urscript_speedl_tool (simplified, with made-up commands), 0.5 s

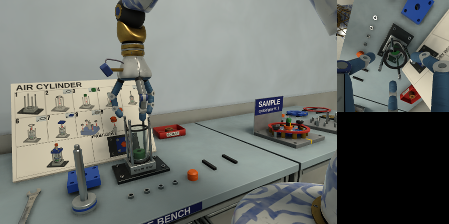R -90 100 509, 0 100 0, -43 0 90, 78, tips 0 -47 146, 41 24 146, -41 24 146. Base. Camera 1126, -1 20 98, 100 4 0

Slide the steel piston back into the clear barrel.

speedl(in_tool([0.046, -0.027, -0.032, 0.00, 0.00, 0.00]), a=5)
rq_move(158)
set_thumb([0.000, 0.027, 0.000])
set_index([-0.021, -0.013, 0.000])
set_middle([0.021, -0.013, 0.000])
set_base([0.000, 0.000, 0.000])
